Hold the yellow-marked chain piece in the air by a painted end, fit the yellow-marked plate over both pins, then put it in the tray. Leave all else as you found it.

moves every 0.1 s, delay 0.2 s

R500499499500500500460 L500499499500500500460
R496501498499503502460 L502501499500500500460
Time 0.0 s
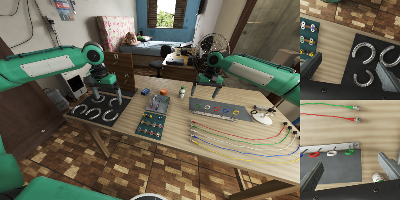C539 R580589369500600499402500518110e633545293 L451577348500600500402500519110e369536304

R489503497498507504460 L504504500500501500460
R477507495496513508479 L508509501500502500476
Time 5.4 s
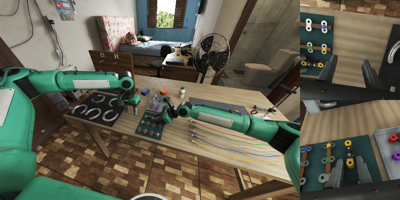C539 R506625356423560522527500596026e628579296 L475609354500600500406500534050e387542323

hold
hold
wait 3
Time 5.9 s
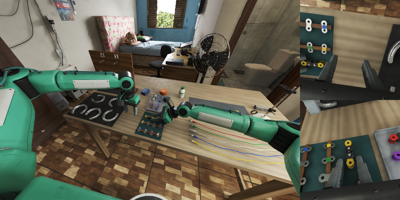C539 R506625356423560522527500596026e628579296 L475609354500600500406500534050e387542323

hold
hold
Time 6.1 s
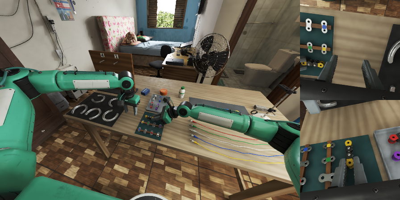C539 R506625356423560522527500596014e627579296 L475609354500600500406500534050e387543323

R501498499 L502500498500500500476
R500491499 L509501496
R501481500500501500500 L518503493500499500500
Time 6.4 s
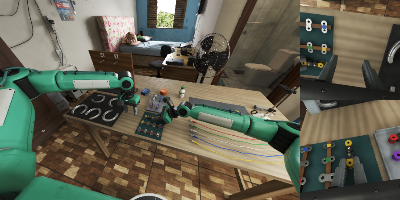C539 R506624356423560522527500596014e628579296 L475609354500600500406500534049e387543323

R508470507500503500500 L530507488501498500500
R518464515500506500500 L537512485501498500500
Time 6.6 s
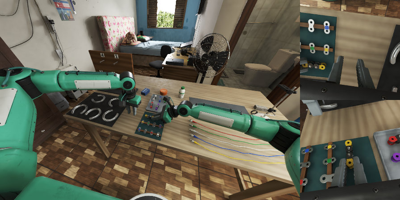C539 R506621356423560522528500596014e628577296 L479610353500600499406500533026e390543325

R530470526500510500500e511482494 L529519489500499500500
R538481535500513500500e512486492 L516523494
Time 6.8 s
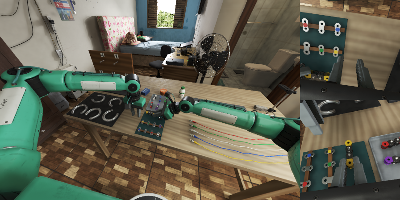C539 R509613360424560525532500595014e630573296 L487612350500600500405500532026e397544329

R537488535501513501500e509492493 L506520497
R533490530501512500500 L500512498
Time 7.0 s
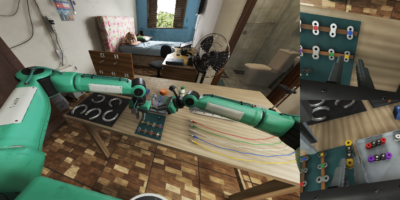C539 R517609368427561532541500591014e632570294 L491618348500600500405500531026e400546331

R524492521500509500500 L499505498
R514495512500505500500
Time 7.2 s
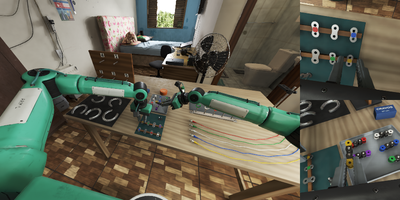C539 R525607375430560539549500587014e634568293 L491621348500600500405500531026e401547331

R506497505 L500499500
R502498501501501500500
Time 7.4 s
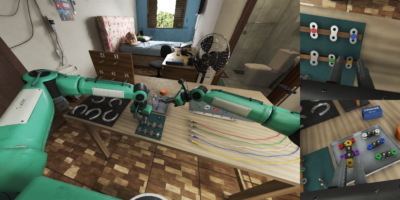C539 R528606378432560542553500585014e635568292 L491622348500600500405500531026e401548332

hold
hold
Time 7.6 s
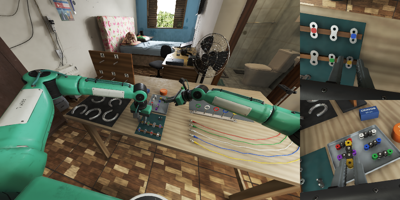C539 R529606379432560543553500585014e635568292 L491622348500600500405500531026e401548332

hold
hold
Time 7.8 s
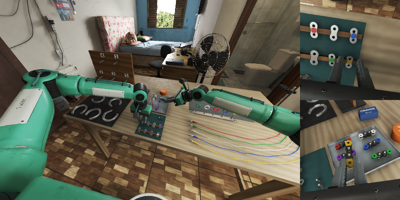C539 R529606379432560543553500585014e635568292 L491622348500600500405500531026e401548332

R499499499
hold
R499499499
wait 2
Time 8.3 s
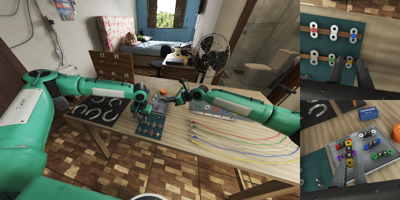C539 R528606379432560543553500585014e635568292 L491622348500600500405500531026e401548332

hold
L500500499500499500495
L500502499
L501503500
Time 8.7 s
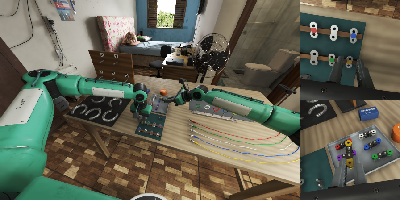C539 R528606379432560543553500585014e635568292 L491622348500600500405500531025e401548332

L501503500
L500503500
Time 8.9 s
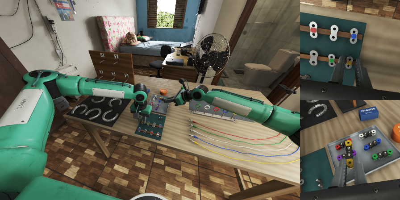C539 R528606379432560543553500585014e635568292 L491623348500600500405500530021e401548332

L500504499
L500503499
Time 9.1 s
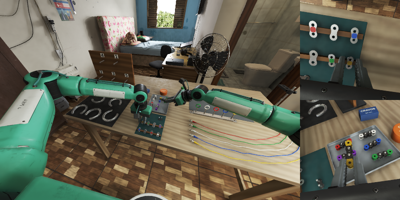C539 R528606379432560543553500585014e635568292 L491623349500600500405500530021e401549332

L500502499
hold
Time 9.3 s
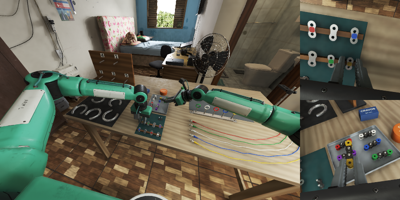C539 R528606379432560543553500585014e635568292 L491624349500600500405500530021e401549332

L500501499
hold
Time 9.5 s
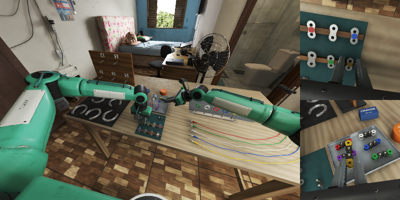C539 R528606379432560543553500585014e635568292 L491625349500600500405500530021e401550332

L500499499
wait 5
L500499499500500500479
hold
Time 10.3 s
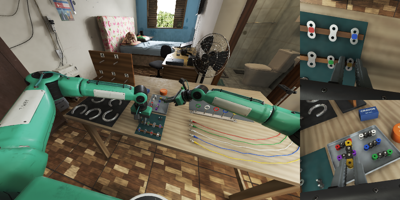C539 R528606379432560543553500585014e635568292 L491625349500600500405500530021e401550332

hold
hold
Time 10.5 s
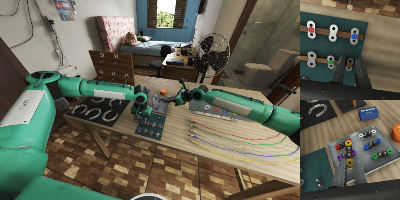C539 R528606379432560543553500585014e635568292 L491625349500600500405500530013e401550332

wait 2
L500491500
L501481500500501500500
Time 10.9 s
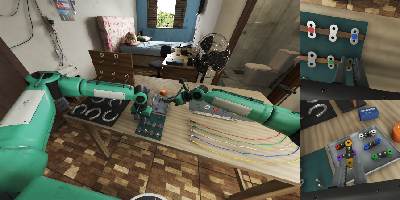C539 R528606379432560543553500585014e635568292 L491625349500600500405500530013e401550332

L504468504500507500500
L508461509500515500500
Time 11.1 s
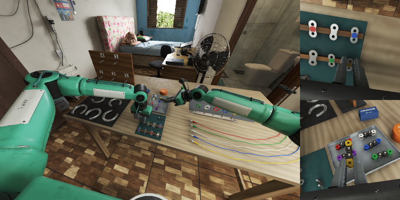C539 R528606379432560543553500585014e635568292 L492621349500600500405500531013e401548332

L513468516500524501500
L518481522500532501500e522493508
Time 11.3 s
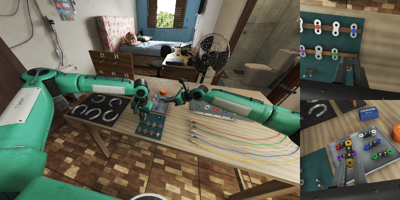C539 R528606379432560543553500585014e635568292 L493612351500600500409501541013e402545332

L520489525500535501500e525497509
L519491525501536500500e526501509
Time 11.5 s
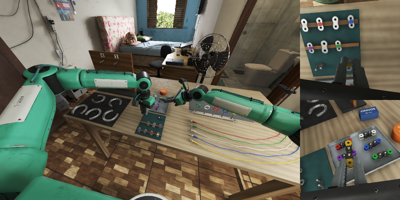C539 R528606379432560543553500585014e635568292 L497608356499600499422500562013e407543334

L519491524500536500500e525501508
L519491524500536500500
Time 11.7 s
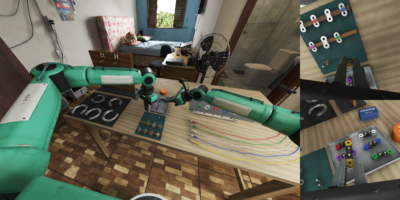C539 R528606379432560543553500585014e635567292 L501606362499600500442500581013e412543335

L520491524501536500500
L520491524501536500500
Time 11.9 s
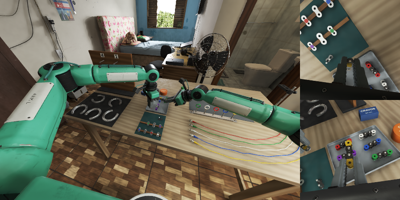C539 R528606379432560543553500585014e635567292 L506604367499600499466500594013e418543337

L519490524500536500500e529502506
L519491524500535500500e530501505
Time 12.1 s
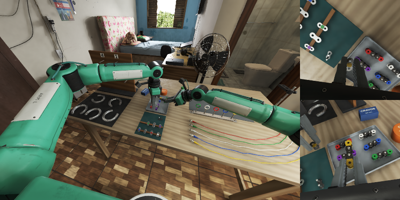C539 R528606379432560543553500585014e635567292 L510602373498600500494500600013e423544339

L519492522501533500500e530500504
L518494518501530500500
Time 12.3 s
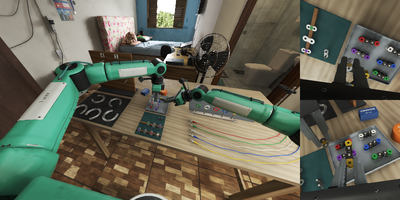C539 R528606379432560543553500585014e635568292 L514600379498600500521501598013e430544340

L517497511501523500500
L516502504501516500500
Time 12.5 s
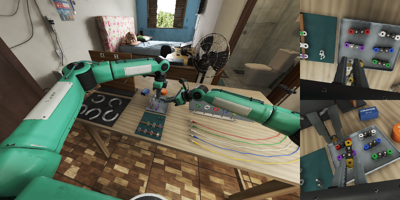C539 R528606379432560543553500585014e635568292 L518599383498600500543500590013e435544340

L512504499500509500500
L508503496
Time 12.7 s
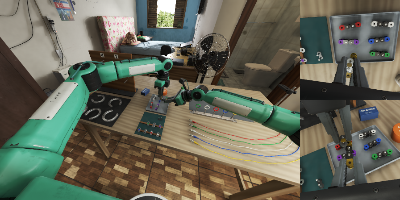C539 R528606379432560543553500585014e635568292 L522599384498600501554500584013e440545341

L503501497
hold
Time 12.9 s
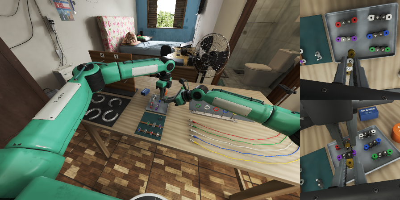C539 R528606379432560543553500585014e635568292 L524600384498600501557501582013e441545341

hold
hold
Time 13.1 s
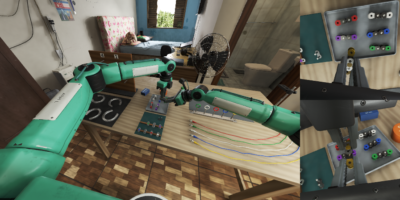C539 R528606379432560543553500585014e635568292 L524600384498600501557500582013e441545341

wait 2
L499499498
hold
L499499499
hold
